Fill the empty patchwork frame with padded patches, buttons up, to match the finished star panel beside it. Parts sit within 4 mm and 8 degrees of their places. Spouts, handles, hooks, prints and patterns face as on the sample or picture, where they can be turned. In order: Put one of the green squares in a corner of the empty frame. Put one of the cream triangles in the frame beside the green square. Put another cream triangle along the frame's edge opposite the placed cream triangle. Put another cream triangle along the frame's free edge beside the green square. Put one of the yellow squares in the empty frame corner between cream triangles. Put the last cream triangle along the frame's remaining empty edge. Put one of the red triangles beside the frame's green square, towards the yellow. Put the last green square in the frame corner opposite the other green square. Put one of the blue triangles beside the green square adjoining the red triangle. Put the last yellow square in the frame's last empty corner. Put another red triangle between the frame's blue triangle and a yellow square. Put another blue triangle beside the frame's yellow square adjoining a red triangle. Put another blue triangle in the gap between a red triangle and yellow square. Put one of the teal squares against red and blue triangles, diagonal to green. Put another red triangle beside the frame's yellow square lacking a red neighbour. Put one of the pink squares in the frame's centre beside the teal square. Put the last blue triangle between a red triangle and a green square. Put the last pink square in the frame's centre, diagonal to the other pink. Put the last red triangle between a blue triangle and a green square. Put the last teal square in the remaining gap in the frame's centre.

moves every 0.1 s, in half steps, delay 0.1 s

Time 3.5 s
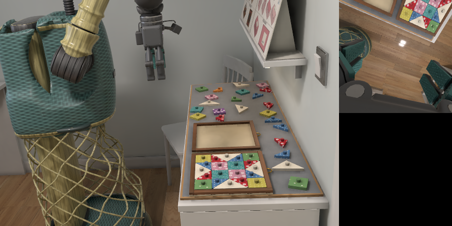C523 R483584528500600500502500400112e458483637

hold
B495500496
B482500485
B467501472
R485496497 B455502461
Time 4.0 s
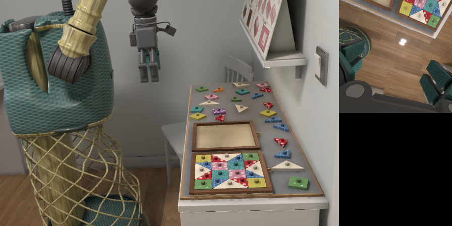C523 R475585525499600500499499400112e454483636

B450502457
R499498502 B452502460
B460501467
B474501479
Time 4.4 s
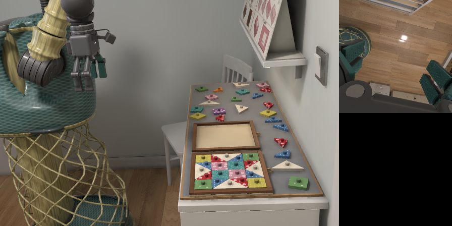C523 R432584514500600500487500401112e428483627

B488500491
R511502502
hold
hold
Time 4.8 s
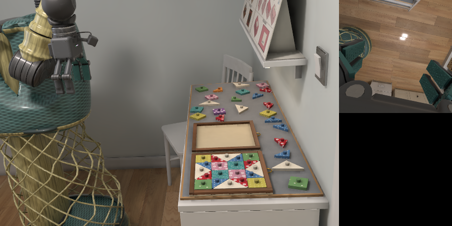C523 R425585513500600500484500401112e419483625

hold
hold
hold
hold
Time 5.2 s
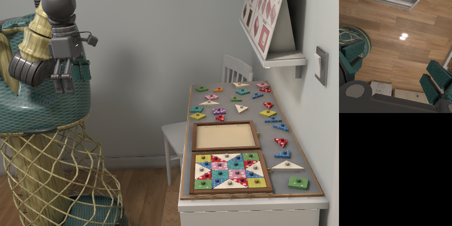C523 R424584513500600500484500401112e419483625

hold
hold
hold
R500506502e500506500
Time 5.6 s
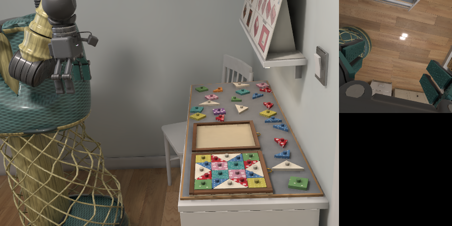C523 R424584513500600500484500401112e419483625

R500516500e500516500
R500526500e500528500
R500532500e500536500
R500540502e500540500
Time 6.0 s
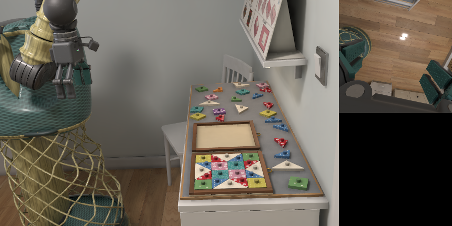C523 R425589513500600500484500401112e419486625

R500550502e501542498
R500552500e501542496
R500544500e500542498
R498538500e498540500
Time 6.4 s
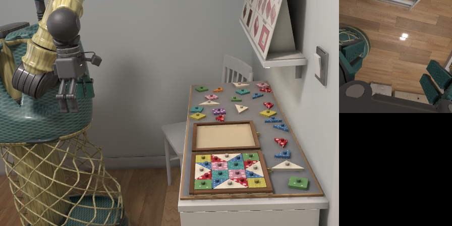C523 R425600513500600500484500401112e420495624

R499538502e500540500
R500540502e500540500
R500540500e500540500
R500540500e500540500
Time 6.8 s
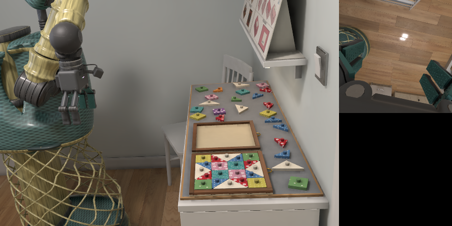C523 R425609513500600500484500401112e419504624

R500538500e500542500
R500540500e500542500
R500540502e500542502
R500540502e500540500
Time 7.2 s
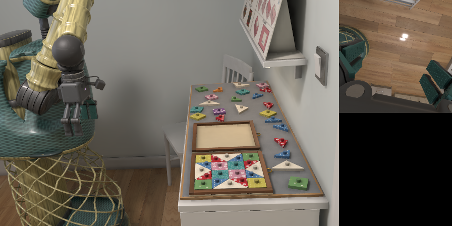C523 R424618513500600500484500401112e419513624

R500536500e500540500
R498538500e500540500
R498540500e500540500
R500540502e500540500
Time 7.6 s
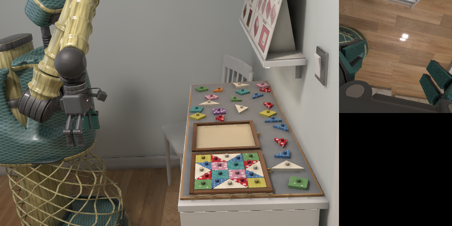C523 R424626513500600500484500401112e420522624

R500538502e500540500
R500538500e500540500
R500540500e500540500
R500540500e500540500
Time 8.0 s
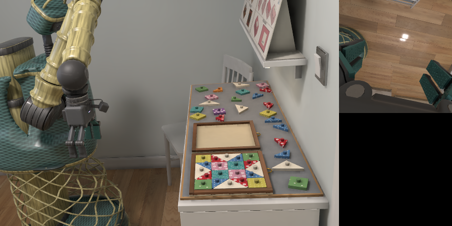C523 R424635513500600500484500401112e420531624

R500538502e500540500
R500534502e499540502
R500526500e497540505
R500516500e499528504
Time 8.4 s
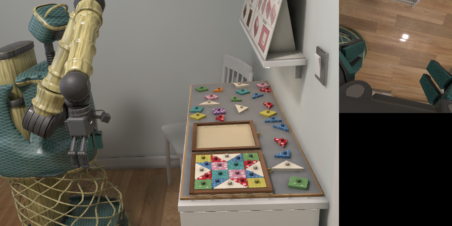C523 R425643513500600500484500401112e419540625

hold
hold
hold
hold
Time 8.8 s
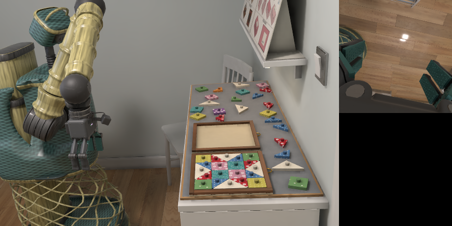C523 R425644513500600500484500401112e419543625

hold
R518492498499502496460
R539486492498504492460
R565488486497506488460e509506496
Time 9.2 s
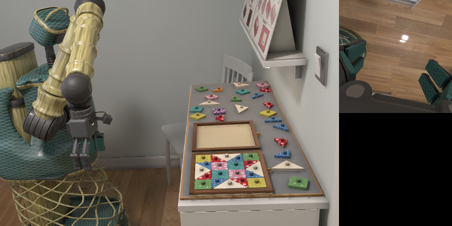C523 R427643513502600499483500401100e419543625

R586494481497508486460e520512491
R598498480497508486460e523514486
R604498479497508486470e523516484
R604496479496508484500e525518484
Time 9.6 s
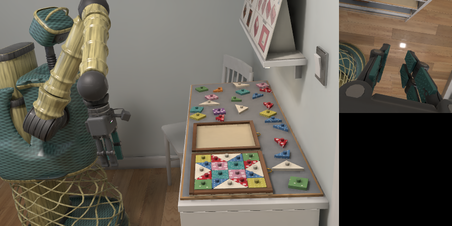C523 R446642509511599497478499402027e423545623

R604498479496508484500e525518484
R604498479496508484500e525518484
R606498478496508484500e527520483
R604498479494508485500e527520485
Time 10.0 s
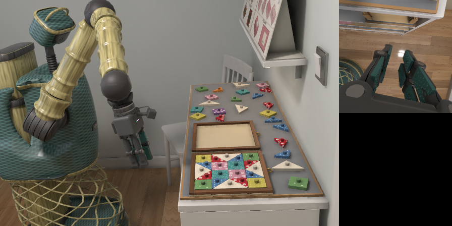C523 R469641504521598494472500404025e429550620

R604498479494508485500e527522485
R602498479494508485500e529524483
R604498479494510485500e529526483
R604498479494510485500e531528482
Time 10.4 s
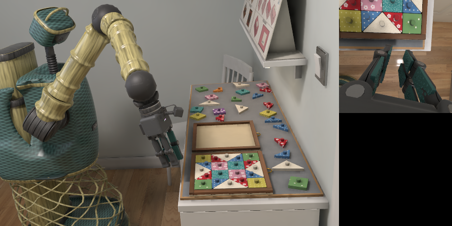C523 R492641500530595489466500406025e436555617

R604498479494508485500e533530482
R604498479494508485500e535532481
R604498479492508485500e533534482
R604498481492508485500e533538482
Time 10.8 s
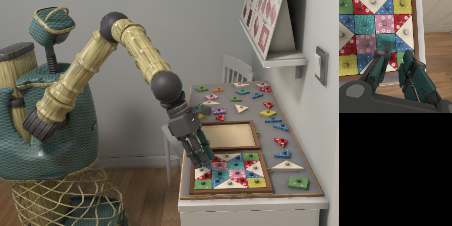C523 R515640496538591483460500408025e443562613

R604498479492508485500e535540481
R604498479492508485500e536542479
R604498479492508485500e536546477
R606498478492508485500e536550477
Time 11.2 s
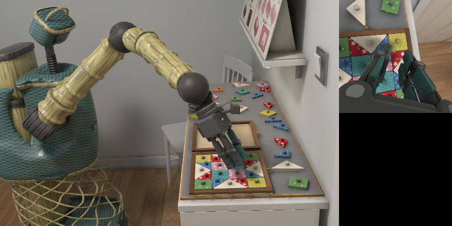C523 R537640491545586477455499411025e451571608

R604498479492508485500e535552475
R602498479492510485500e535556473
R602498479492510485500e534560471
R597502483490508486500e532558472
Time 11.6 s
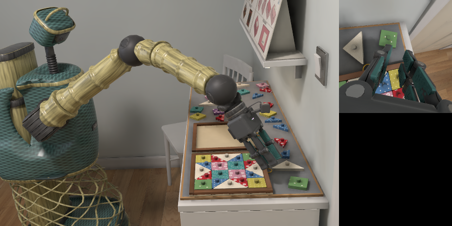C523 R560640487551580469449500414025e459583603

R583506484490508486500e527552475
R559512488493506487500e521544485
R537514493494504491500e515530492
R517508496e508514498
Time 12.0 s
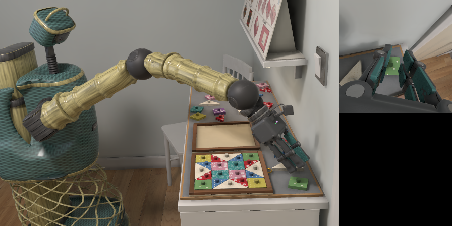C523 R576642485556574463445500417025e465595597

hold
hold
hold
hold
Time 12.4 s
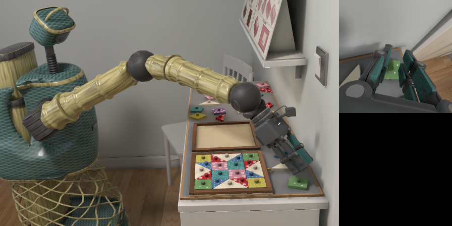C523 R577643484557573462444500417025e466596597

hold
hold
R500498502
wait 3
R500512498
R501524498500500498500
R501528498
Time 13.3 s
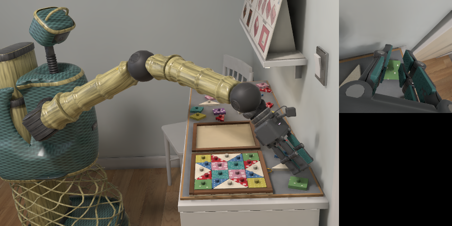C523 R577643484557573462444499417025e466597597

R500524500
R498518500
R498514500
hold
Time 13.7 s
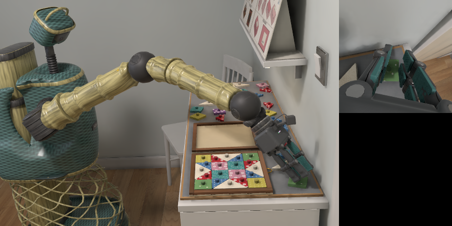C523 R578648484557572462444500417025e466598597

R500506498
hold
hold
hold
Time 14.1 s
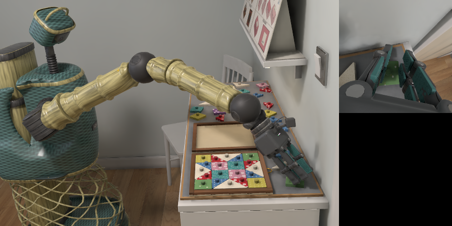C523 R577650484557572462444500417025e467598597

hold
R500486502
R499474504
R494476516500500502500
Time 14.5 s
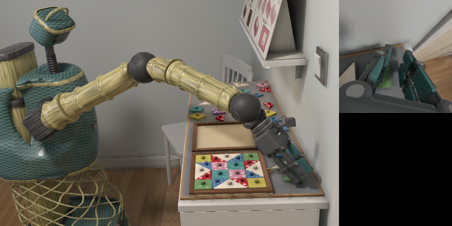C523 R578649484557573462444500417025e466598597

R490490527
R495506520
R498518509e505508511
R500522498
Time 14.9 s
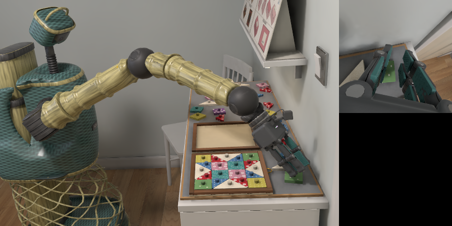C523 R576646488557573462444500417025e466595601

R500516500
R498514500
hold
hold
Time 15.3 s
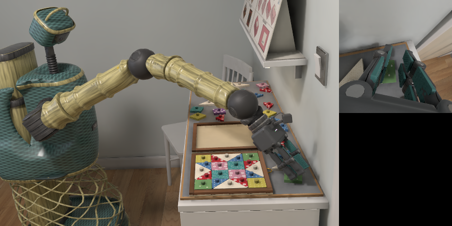C523 R576649487557572462444500417025e466596601

R499492502
R499476506
R500468518
R500474533
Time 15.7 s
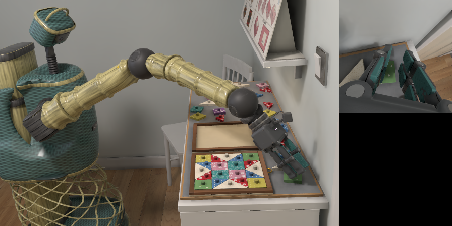C523 R576647488557573462444500417025e466595601

R500486527
hold
hold
hold
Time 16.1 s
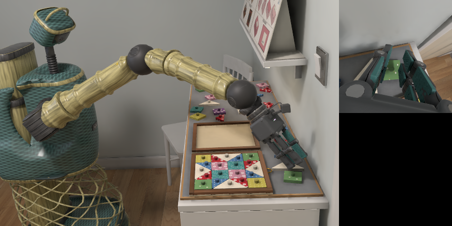C523 R576643492557573462444500417025e465593605

R500516502
R500532500500500498500e507512504
R501534498
R502522500
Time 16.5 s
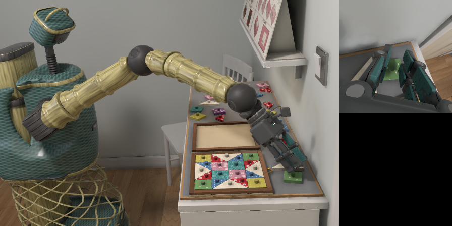C523 R576647492557573462444500417025e466594605

R499508502
hold
hold
R500498500500500500475
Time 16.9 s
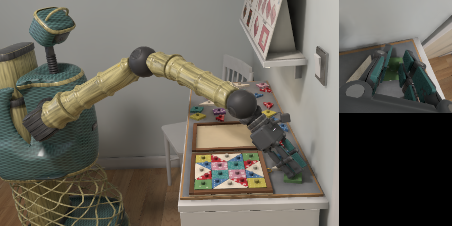C523 R576650492557572462444500417025e466595606

hold
hold
hold
R498496500
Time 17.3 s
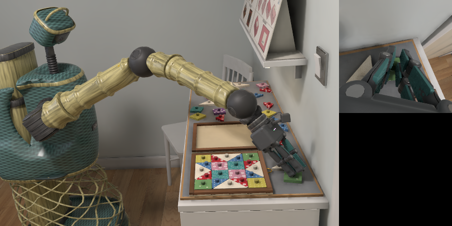C523 R576650492557573462444500417012e466595605

R500482500
R499464502
R487454515500498500500
R472456529500496500500
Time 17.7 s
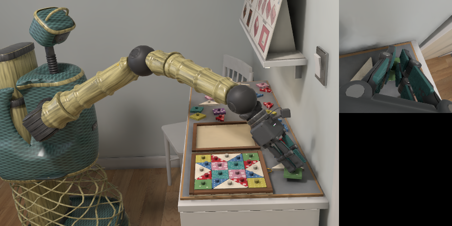C523 R576645492557573462445500417012e466594605

R454466548500494502500e474448556
R439478560500494502500e468442572
R433490570500494500500e461436575
R427496573500494502500e454436573
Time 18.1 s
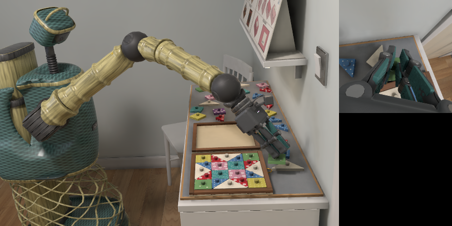C523 R565639503559572464448500414012e460582616

R425500574500492502500
R425500574500492502500e430420542
R425498574500492502500e410408520
R425498572503492503500e403408507
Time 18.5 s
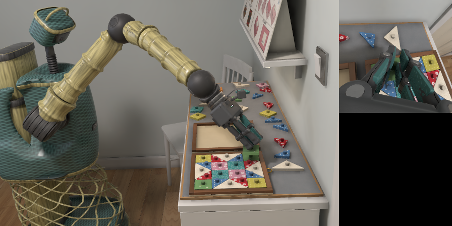C523 R549639519561572467453499412012e447566629

R427500573503492503500e405420507
R428500575502492501500e412434519
R426500576500492502500
R427500573500492502500
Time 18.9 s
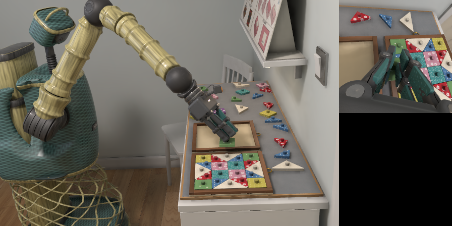C523 R532639534563572470458500409012e426548632

R432504568502492501500e431462529
R442510557502492501500
R457518543
R474522527500496502500
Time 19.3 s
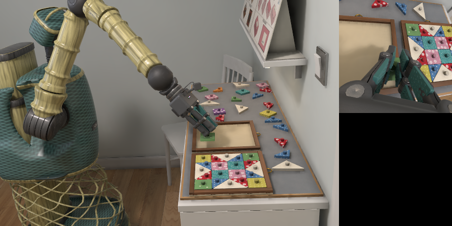C523 R518640548564572474463499407012e410539637

R487516514
hold
hold
hold
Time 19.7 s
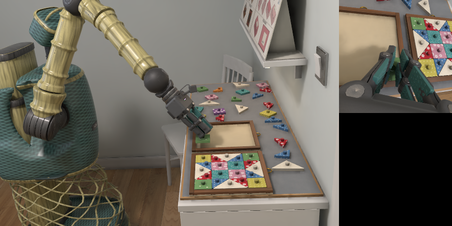C523 R516643550564573475464499407012e406537636

hold
hold
R502510500
R501520498
R501524498e501498471
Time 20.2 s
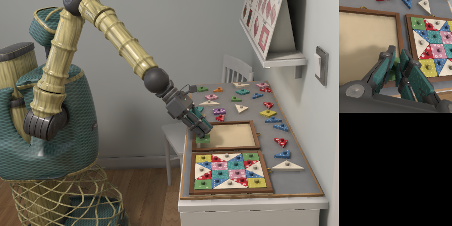C523 R516643550564573475464499407012e407537635

R500520500e500498473
R498516500500498500500e499498478
R498514499e498498482
Re499498488
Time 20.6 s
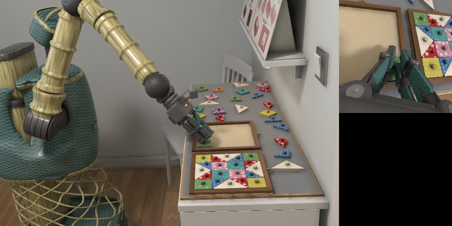C523 R516648549564573475464499407012e407537630

hold
hold
hold
R500502500500500500513
hold
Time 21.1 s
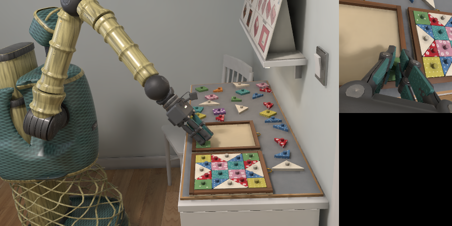C523 R516649549564573475465499406011e407536628

hold
hold
R500490500
R500474500
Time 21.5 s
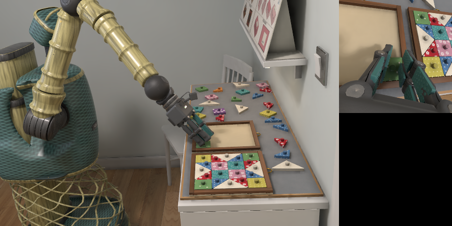C523 R516649549564573475465499406024e406536628

R509458496e511510547
R523454486500502502500e530520548
R544468471501502506500e552530528
R565486453503502505500e574540500
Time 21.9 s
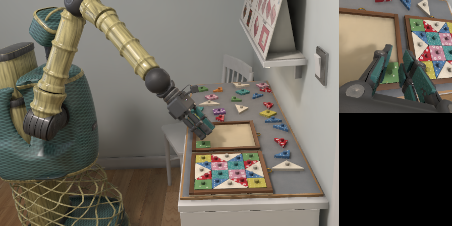C523 R518641548563573475464499407025e409539636

R578496442503502505500e584548482
R584500440501502506500e585554469
R586500440501502506500e583556461
R588500437501502504500e580558456
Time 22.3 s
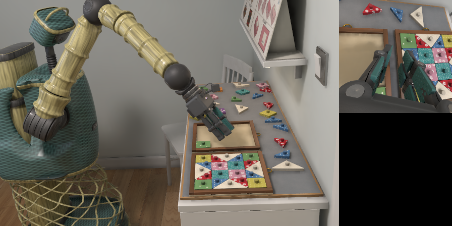C523 R534639537559577476463500407025e427549634

R588502437501504504500
R588500437503504503500
R586500438503502503500
R587500435501502504500e565574431
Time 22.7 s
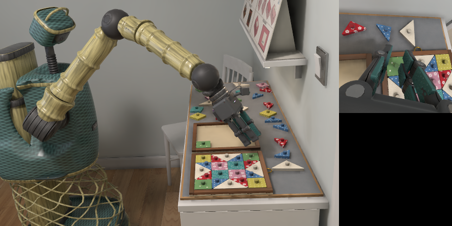C523 R553640524554581477461500408025e444562623

R582504441501502504500e560578432
R576504449503502503500e550576428
R559508457503502503500
R541514467
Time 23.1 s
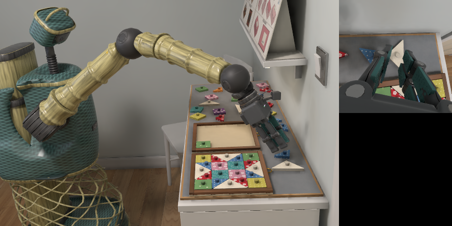C523 R571640511550584478460500408025e457579608

R524512482500500500500
hold
R500500502
hold
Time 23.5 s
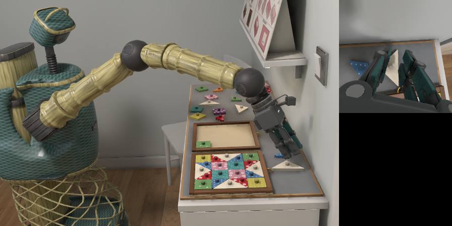C523 R577643506548585478459500409025e461587600

hold
R500518502
R499536502
R500538502
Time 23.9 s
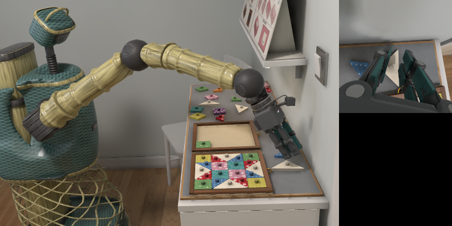C523 R577644507549585478459500409025e461587601

R500524500
R499508502
hold
hold
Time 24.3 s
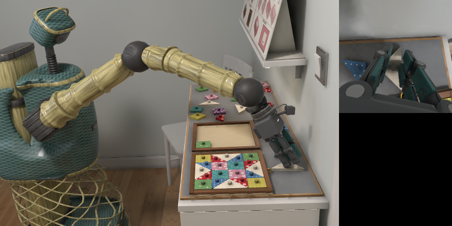C523 R577651507549585478459500409025e462588601

R500500500
hold
hold
R500498500500500498475
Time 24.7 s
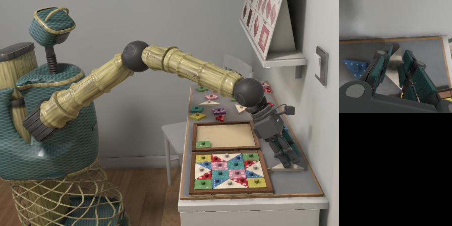C523 R577651507549585478459500409025e462588601

hold
hold
hold
hold
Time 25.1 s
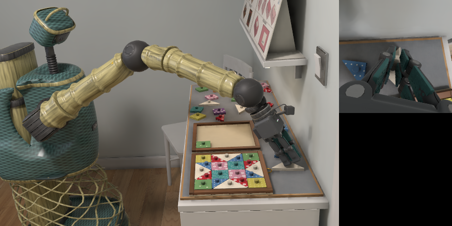C523 R577650507549584478459500409011e462588601

hold
R499488502
R500472502
R494458508498500500500
R480456519e490474527
R465460535500498502500e480460546
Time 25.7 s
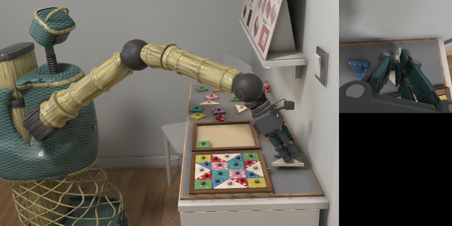C523 R577646507549584478459499409011e461586602

R449472552500496502500e470444561
R437486563500496500500e462436571
R432494568500496500500e456440574
R431498570500496502500e456446573
